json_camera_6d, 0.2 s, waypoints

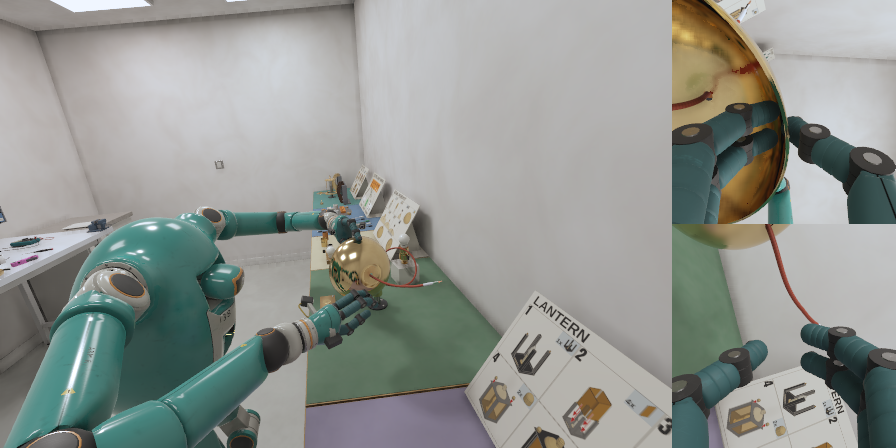R 69 188 671, 81 -16 56, 19 -84 -50, 24, tips 0 -21 146, 12 20 147, -12 20 147. L 61 44 822, 37 25 -90, -10 -95 -30, 1, tips 0 7 144, 12 -11 146, -12 -12 146. Base. Camera 643, -10 -95 -30
{"right": {"position": [0.069, 0.188, 0.671], "rotation": [-0.557, -0.513, 0.653, 0.185, -0.843, -0.505], "gripper": 0.024, "thumb": [0.000, -0.021, 0.146], "index": [0.012, 0.020, 0.147], "middle": [-0.012, 0.020, 0.147]}, "left": {"position": [0.061, 0.044, 0.822], "rotation": [0.925, -0.198, 0.324, -0.097, -0.948, -0.303], "gripper": 0.001, "thumb": [0.000, 0.007, 0.144], "index": [0.012, -0.011, 0.146], "middle": [-0.012, -0.012, 0.146]}, "base": [0.000, 0.000, 0.000]}

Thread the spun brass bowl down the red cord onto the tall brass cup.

{"right": {"position": [0.076, 0.181, 0.694], "rotation": [-0.592, -0.568, 0.573, 0.237, -0.801, -0.549], "gripper": 0.024, "thumb": [0.000, -0.021, 0.146], "index": [0.012, 0.020, 0.147], "middle": [-0.012, 0.020, 0.147]}, "left": {"position": [0.061, 0.044, 0.822], "rotation": [0.925, -0.198, 0.323, -0.098, -0.949, -0.301], "gripper": 0.000, "thumb": [0.000, 0.000, 0.140], "index": [0.012, -0.006, 0.144], "middle": [-0.012, -0.006, 0.144]}, "base": [0.000, 0.000, 0.000]}
